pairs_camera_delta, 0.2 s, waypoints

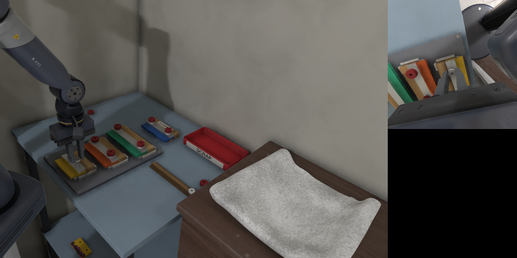R -350 83 887, -10 84 53, -68 33 -66, 19. Camera 652, 10 -84 -53

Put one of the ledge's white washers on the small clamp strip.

position x=+0 y=+4 z=+2 grip=-19
